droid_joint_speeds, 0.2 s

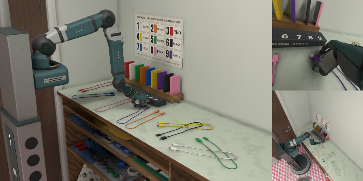R joints 13 65 111 -40 34, 587 -86 0, 27 28 -92, 78 -63 3, 5, tips 17 32 106, 18 60 108, 6 44 66. Torso joints 741. Base. Camera -550 -1573 732, 56 76 -32, 80 -60 -1

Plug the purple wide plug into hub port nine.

[0.00, 0.00, 0.00, 0.00, 0.00, 0.98, 0.000, 0.000, 0.000, 0.000, 0.000, 0.000, 0.000, 0.003, 0.011, 0.000, 0.000, 0.000, 0.00]
